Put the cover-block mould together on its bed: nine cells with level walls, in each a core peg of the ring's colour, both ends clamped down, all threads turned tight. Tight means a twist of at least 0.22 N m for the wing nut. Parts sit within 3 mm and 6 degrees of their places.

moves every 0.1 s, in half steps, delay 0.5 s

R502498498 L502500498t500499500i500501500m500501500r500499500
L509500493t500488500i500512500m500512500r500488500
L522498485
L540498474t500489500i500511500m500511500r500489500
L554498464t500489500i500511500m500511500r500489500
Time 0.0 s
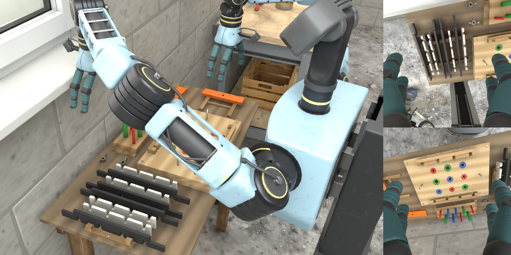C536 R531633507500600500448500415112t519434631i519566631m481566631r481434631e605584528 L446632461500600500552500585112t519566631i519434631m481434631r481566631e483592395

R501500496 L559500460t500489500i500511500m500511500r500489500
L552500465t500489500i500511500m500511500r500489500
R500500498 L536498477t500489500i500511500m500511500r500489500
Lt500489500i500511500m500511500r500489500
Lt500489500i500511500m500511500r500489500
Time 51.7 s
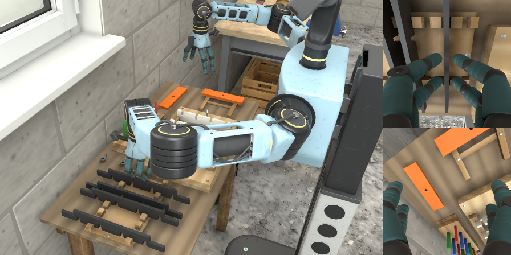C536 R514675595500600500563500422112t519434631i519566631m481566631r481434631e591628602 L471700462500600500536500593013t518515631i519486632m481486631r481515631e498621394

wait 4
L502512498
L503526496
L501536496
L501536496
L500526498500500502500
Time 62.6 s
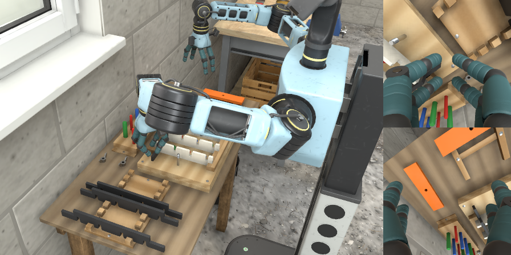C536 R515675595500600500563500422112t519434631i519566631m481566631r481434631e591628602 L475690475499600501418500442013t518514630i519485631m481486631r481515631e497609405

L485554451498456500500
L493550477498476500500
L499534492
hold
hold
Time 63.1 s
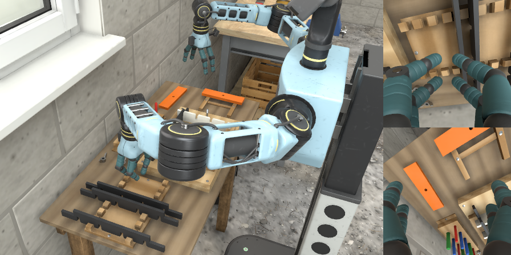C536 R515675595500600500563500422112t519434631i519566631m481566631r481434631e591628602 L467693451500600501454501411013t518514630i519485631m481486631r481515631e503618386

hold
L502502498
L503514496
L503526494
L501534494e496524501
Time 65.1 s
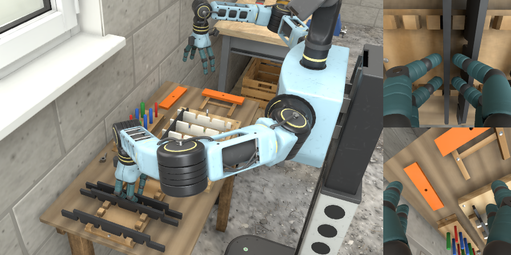C536 R515675595500600500563500422112t519434631i519566631m481566631r481434631e591628602 L466707447500600500464500407013t518514631i519485631m481486631r481515631e502624385

Lt500499499r500498499
Lt500493497i500510496m500510496r500490496
Lt500488494i500519491m500519491r500483491
Lt500485493i500523488m500523488r500479488
Lt500486493
Li500521489m500521489
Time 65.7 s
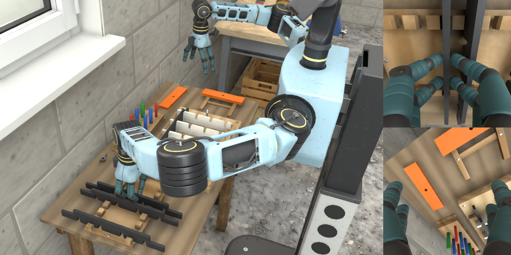C536 R515675595500600500563500422112t519434631i519566631m481566631r481434631e591628602 L466707447500600500464500407005t518509632i519488631m481488631r481510632e502624385

hold
hold
L502478498
L502454498
L502426500
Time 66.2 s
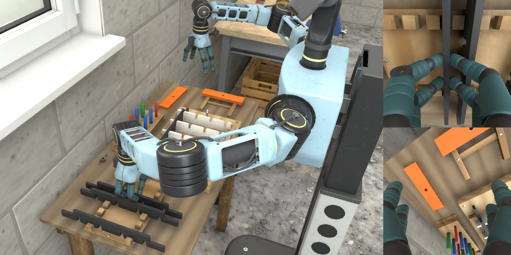C536 R514675595500600500563500422112t519434631i519566631m481566631r481434631e591628602 L466707447500600500464500407002t518508630i519490631m481490630r481508630e502624385

L504406501500502500500
L508398511500518500500
L518404527500538500500
L532432557500554500500
L548464586500562500500e472470552
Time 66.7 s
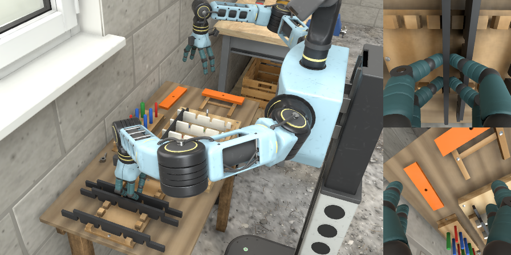C536 R514675595500600500563500422112t519434631i519566631m481566631r481434631e591628602 L466703447500600500464500407002t518508630i519490631m481490630r481508630e504623384

L561488606500566500500
L563496615500566500500
L567498617500566500500
L567498617500566500500
L567500615502568500500
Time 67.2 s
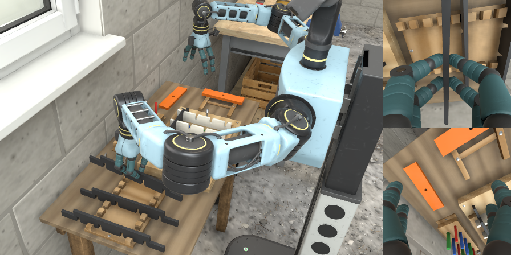C536 R515675595500600500563500422112t519434631i519566631m481566631r481434631e590628602 L469685453500600501445500417002t518508630i519490631m481490630r481508630e503617386

L567500615502568500500
L567500615502568498500e483496613
L565498617502566498500
L565498617502566500500
L565500615502566500500
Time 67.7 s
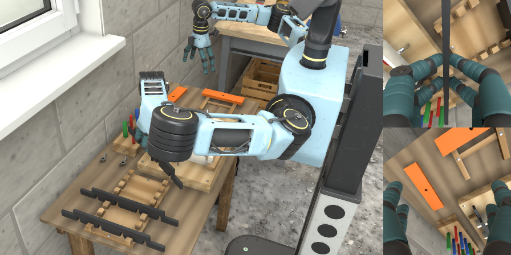C536 R515675595500600500563500422112t519434631i519566631m481566631r481434631e591628602 L482684477499600500412499452002t518508630i519490631m481490630r481508630e495614405

L564502611502566500500
L558508600502562500500
L540520569502548500500
L521532536502532500500
L506526511t500487494i500522488r500480489
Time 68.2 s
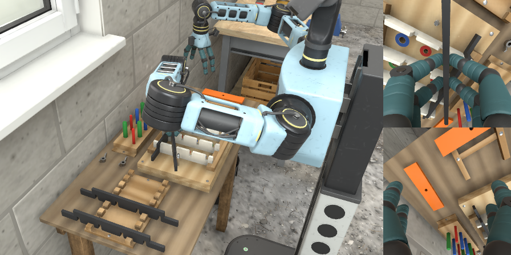C536 R515675595500600500563500422112t519434631i519566631m481566631r481434631e591628602 L495684502500600500400500499002t518508630i519490631m481490630r481508630e493613429

hold
L501504496502502500500
hold
L502500498
hold
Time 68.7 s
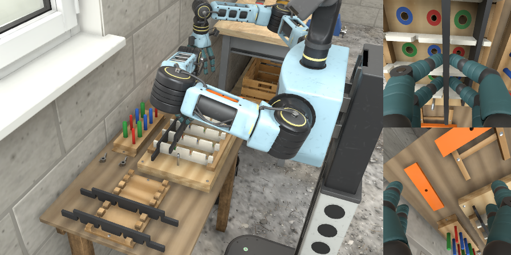C536 R515675596500600500563500422112t519434631i519566631m481566631r481434631e590628602 L504688518500600500406500534002t518508630i519490631m481490630r481508630e495617444

L502500500
L502504500
L504508503498500500500
L504512503
L502512500
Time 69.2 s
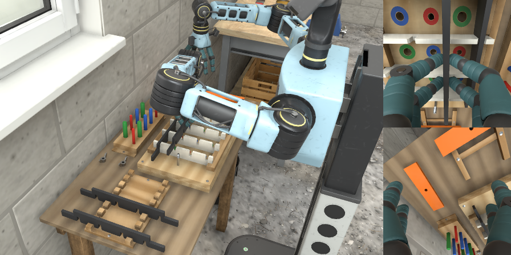C536 R515675595500600500563500422112t519434631i519566631m481566631r481434631e591628602 L504689518500600500407500536002t518508630i519490631m481490630r481508630e495618444

L500512498
L501512496
L503512496
L502512498
L500512498
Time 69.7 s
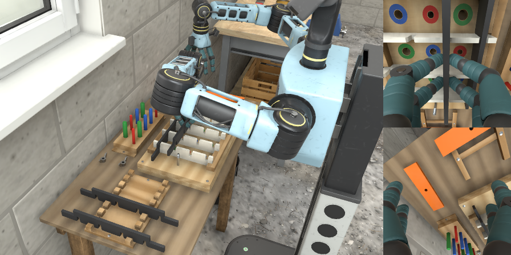C536 R515675595500600500563500422112t519434631i519566631m481566631r481434631e591628602 L505691519500600499407500536002t518508630i519490631m481490630r481508630e495619445

L500512498
L501514496
L503514496
L502514498
L502512498
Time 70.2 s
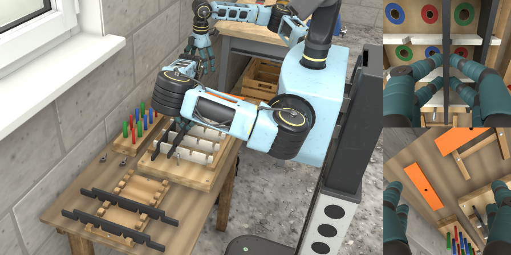C536 R515675595500600500563500422112t519434631i519566631m481566631r481434631e591628602 L505694519500600499407500536002t518508630i519490631m481490630r481508630e495620446

L500512498
L502512498
L502512498
L502512498
L502512498
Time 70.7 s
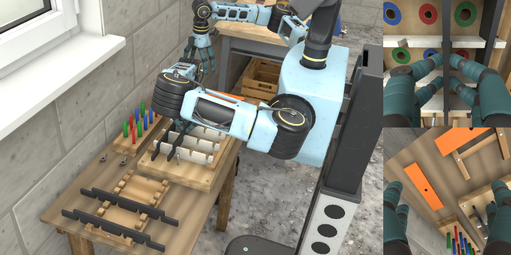C536 R515675595500600500563500422112t519434631i519566631m481566631r481434631e591628602 L505697519500600499407500536002t518508630i519490631m481490630r481508630e495622446

L502512498
hold
L502504498
hold
hold
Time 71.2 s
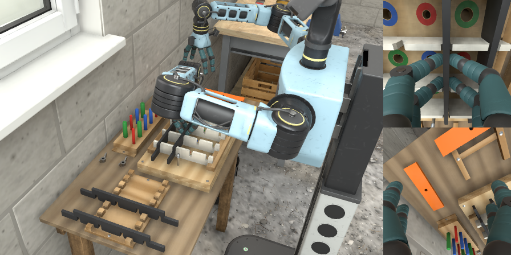C536 R515675595500600500563500422112t519434631i519566631m481566631r481434631e591628602 L505700519500600499407500536002t518508630i519490631m481490630r481508630e495623446

L500498498
hold
hold
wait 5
Lt500491496i500516492m500516492r500486493
L502502498t500497499i500505498m500505498r500496498
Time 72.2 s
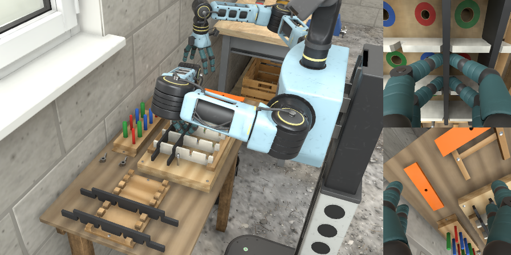C536 R515675595500600500563500422112t519434631i519566631m481566631r481434631e591628602 L504701519500600500407500536002t518508630i519490631m481490630r481508630e495623446

Lt500501500i500499500m500499500r500501500
L502502498t500503500i500496500m500496500r500503500
Lt500503500m500496500r500503500
hold
Lt500502500i500499500m500499500r500502500
Lt500502500r500502500
Lt500502500r500502500
hold
L500494498t500501500
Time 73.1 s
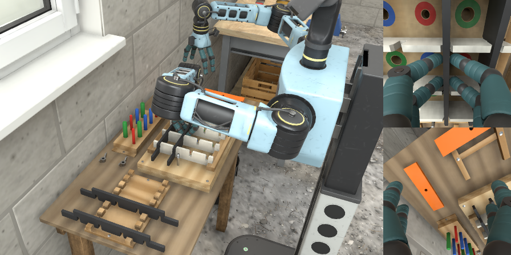C536 R515675595500600500563500422112t519434631i519566631m481566631r481434631e591628602 L505701519500600499407500536009t518512631i519486631m481486631r481512631e495624447

L500478498r500501500
L499458494500496500500
L491442476500480500500
L481440455500462500500
L463456426502448500500
L450478401500442500500
L443492386500440500500
